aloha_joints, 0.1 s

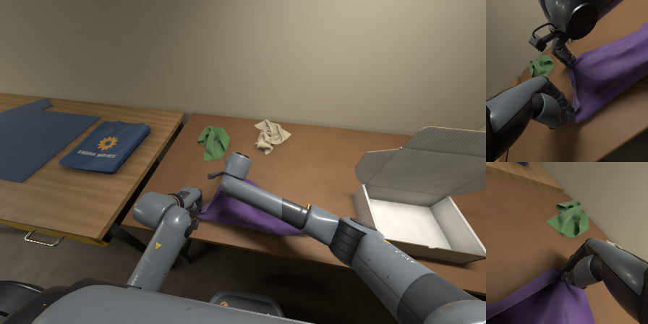R joints 43 9 -65 80 11 -66 60, 566 130 17, 1 1 -100, 95 31 1, 0, tips 16 42 124, 24 49 124, 6 51 125, -13 48 121. L joints -29 13 -19 141 -2 -73 12, 379 212 53, -1 -1 -100, -100 9 0, 0, tips 17 -36 125, 24 -51 125, 6 -50 126, -13 -47 121. Torso joints 712. Base. Head 9 49. Camera 126 12 625, 65 10 -75, 15 -99 0
[-0.510, 0.233, -0.339, 2.453, -0.042, -1.274, 0.203, 0.00, 0.017, -0.036, 0.125, 0.024, -0.051, 0.125, 0.006, -0.050, 0.126, -0.013, -0.047, 0.121, 0.752, 0.165, -1.139, 1.392, 0.192, -1.145, 1.040, 0.00, 0.016, 0.042, 0.124, 0.024, 0.049, 0.124, 0.006, 0.051, 0.125, -0.013, 0.048, 0.121, 0.712, 0.000, 0.000, 0.000, 0.151, 0.852]

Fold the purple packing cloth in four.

[-0.507, 0.233, -0.338, 2.452, -0.041, -1.277, 0.203, 0.01, 0.021, -0.070, 0.110, 0.023, -0.034, 0.117, 0.006, -0.040, 0.120, -0.012, -0.047, 0.121, 0.751, 0.165, -1.139, 1.386, 0.194, -1.141, 1.040, 0.00, 0.021, 0.072, 0.109, 0.023, 0.032, 0.116, 0.006, 0.041, 0.120, -0.012, 0.048, 0.121, 0.712, 0.000, 0.000, 0.000, 0.151, 0.852]
